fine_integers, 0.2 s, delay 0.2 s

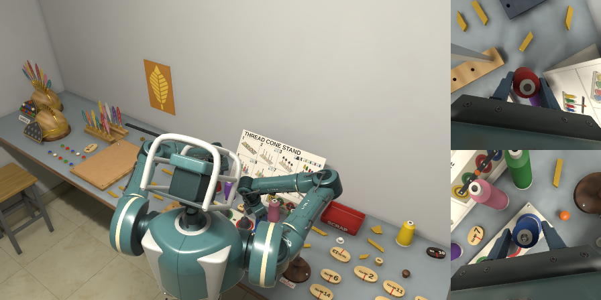R 411 -134 109, 21 -28 -94, -79 -61 0, 60. L 626 132 104, 31 16 -94, 48 -88 1, 47. Base. Camera -644 -302 1204, 78 23 -58, 27 -96 -2
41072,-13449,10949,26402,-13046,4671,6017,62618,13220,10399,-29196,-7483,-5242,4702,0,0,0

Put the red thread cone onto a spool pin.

41059,-13628,15749,26416,-13065,4692,6495,59319,10657,20346,-29203,-7477,-5246,3758,-1,-4,0
